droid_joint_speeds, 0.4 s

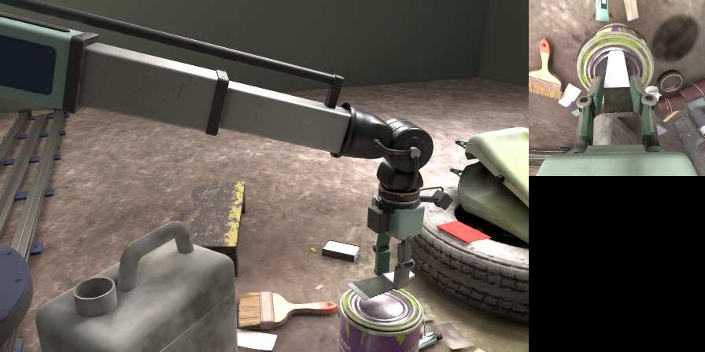R joints 12 75 163 163 0 -75 -18, 793 -156 218, 0 0 -100, 11 -99 0, 37. Torso joints 161. Base. Camera 367 -746 654, 30 89 -35, 95 -33 -1

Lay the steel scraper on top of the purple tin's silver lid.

[-0.01, -0.05, 0.006, 0.006, 0.00, 0.05, 0.01, 0.64, 0.000, 0.000, 0.002, 0.000]
